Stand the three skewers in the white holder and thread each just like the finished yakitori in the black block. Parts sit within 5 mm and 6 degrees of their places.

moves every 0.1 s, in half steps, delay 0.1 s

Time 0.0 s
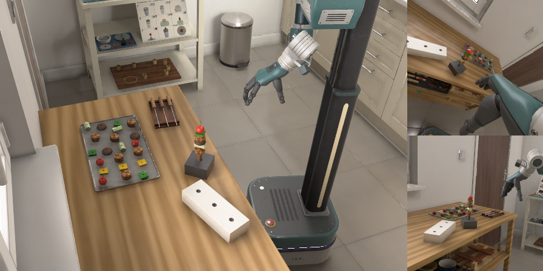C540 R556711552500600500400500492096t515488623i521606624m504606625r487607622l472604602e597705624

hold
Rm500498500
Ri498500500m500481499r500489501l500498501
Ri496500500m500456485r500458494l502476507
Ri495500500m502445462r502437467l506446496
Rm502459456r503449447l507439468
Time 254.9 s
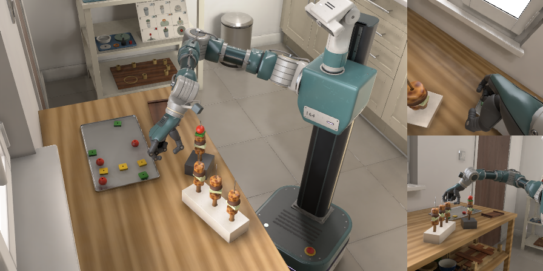C540 R476734507515597479415502448026t517519607i517575607m506544574r490540566l479539559e499691613

R431560530509512509500
R446554524508510507500
R460546518505506504500
R480534510503504503500
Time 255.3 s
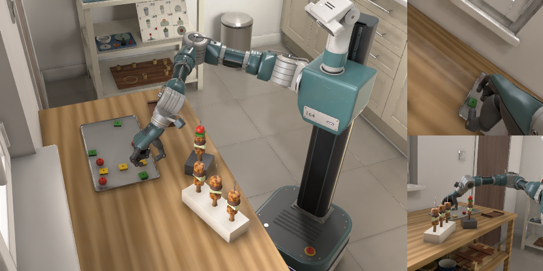C540 R461747514508598485411501455026t517519607i517575607m506544574r490540566l479539559e498695613

R492520506
R500508500
hold
hold
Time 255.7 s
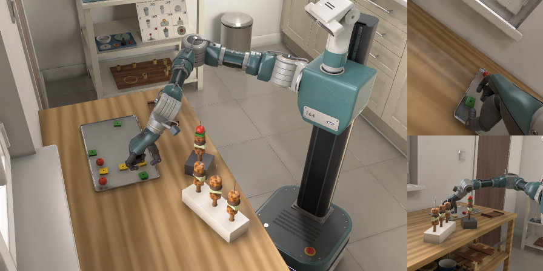C540 R458753515507599486410500457026t517519607i517575607m506544574r490540566l479539559e498697612

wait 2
R501504498i500499500
R499512497t500503499i500497499m500500499r500500498l500500499e499498496
R497524497t500502500i500498500m500500501r500500499l500500501e497500489
R497530495t500501500i500499500m499500500l501500500
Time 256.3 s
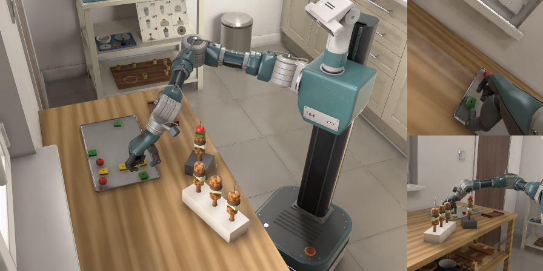C540 R457755514507599486410500457023t517520606i517573607m506544574r490540565l478539559e498696611

R499532497t500503500i500497500m500500498r500500498l501500499
R502526501t500499500i500500501m500500501r500500501l501500500
R502516501t500502499i500497499m500500499r501500500
R502508501t501500500i500501500m500500501r500500502l500500501
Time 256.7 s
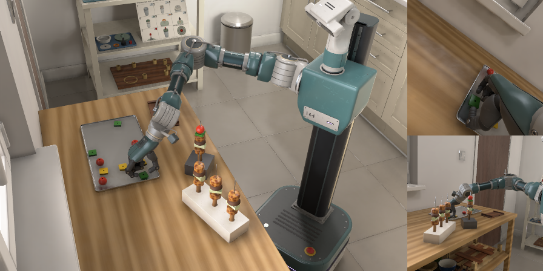C540 R457761514507599486410500457021t517522606i517571607m506544573r490540564l479539558e497698610

R503504499t500501500r500500501
Rm500500501
hold
hold
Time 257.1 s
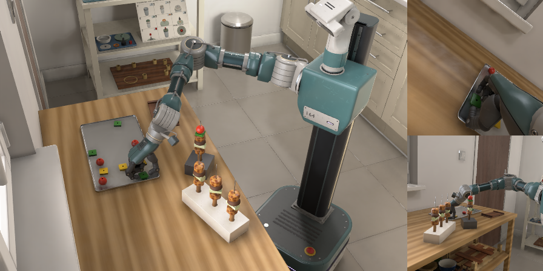C540 R457762514507599486410500457021t517522606i517572607m506544574r490540566l479539559e497698610

R504498501t500505500i500495500
hold
R504498501t501504500
Ri501495500
hold
